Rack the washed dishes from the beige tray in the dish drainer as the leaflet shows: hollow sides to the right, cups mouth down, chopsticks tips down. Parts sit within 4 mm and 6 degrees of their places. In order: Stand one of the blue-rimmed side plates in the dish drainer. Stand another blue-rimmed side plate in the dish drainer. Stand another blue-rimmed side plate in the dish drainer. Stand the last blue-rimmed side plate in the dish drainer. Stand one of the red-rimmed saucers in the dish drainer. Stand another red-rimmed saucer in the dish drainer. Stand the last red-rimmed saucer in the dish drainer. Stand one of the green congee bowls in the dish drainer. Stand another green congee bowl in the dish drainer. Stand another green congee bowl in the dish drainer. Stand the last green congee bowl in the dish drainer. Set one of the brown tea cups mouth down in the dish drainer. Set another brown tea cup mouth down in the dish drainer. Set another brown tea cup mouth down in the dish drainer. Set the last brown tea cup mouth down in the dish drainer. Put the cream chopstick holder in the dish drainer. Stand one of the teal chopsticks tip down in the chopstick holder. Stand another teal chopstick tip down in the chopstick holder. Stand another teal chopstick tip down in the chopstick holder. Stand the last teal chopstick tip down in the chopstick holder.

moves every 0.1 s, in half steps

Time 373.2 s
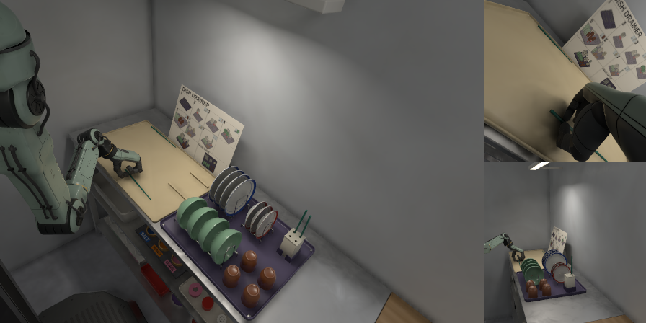C539 R415732486512598487573500569000t522544629i525566630m508552590r487548580e400679384

Rt500504500i500496501
Rt500500499i499500500
Rt500502498i500498499m500500498r500500498
Rm500499496r500500496
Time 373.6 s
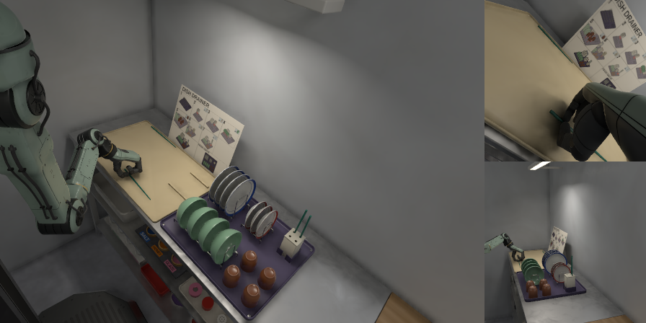C539 R414732486512598487573500569000t522544629i525565630m508552589r487548580e400679384

Rt501504498i501497499
Rm500500496r500500496
Rm500500496r500500497
R500494500m500500496r500500497
